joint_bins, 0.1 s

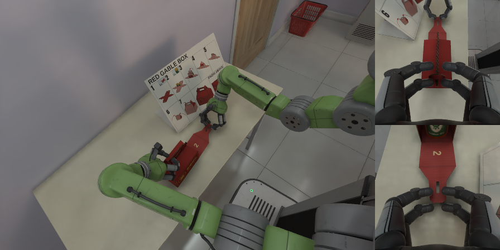R joints 11 -6 35 63 78 -122 35, 480 -127 19, 1 59 -81, 100 -2 -1, 14, tips 18 -15 131, 18 15 131, -18 15 131, -18 -15 130. L joints 13 -20 86 33 86 -134 43, 485 147 154, -1 -59 -81, -100 3 0, 14, tips 19 15 130, 18 -15 130, -18 -15 130, -18 15 130. Torso joints 754. Base. Camera 242 263 791, 37 -37 -85, -81 -57 -10

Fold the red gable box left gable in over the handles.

124 125 133 131 129 126 135 28 128 128 128 128 128 128 128 128 128 128 128 128 128 128 128 128 128 128 128 28 128 128 128 128 128 128 128 128 128 128 128 128 128 128 128 128
